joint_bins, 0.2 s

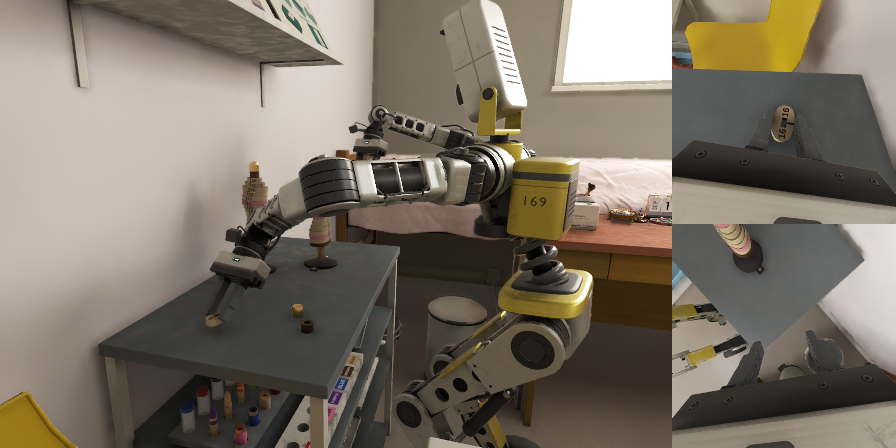R joints 101 40 -81 78 -72 92 -38, 521 -167 239, 6 33 -94, 98 -17 0, 60. L joints 97 72 -120 97 -128 93 127, 393 553 40, -7 70 -71, 100 10 0, 29. Torso joints 284. Base. Camera -234 1014 391, 58 -78 -23, -81 -59 0

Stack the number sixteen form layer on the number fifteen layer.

128 128 128 128 128 128 128 138 143 144 134 152 117 134 101 64 128 128 128 128
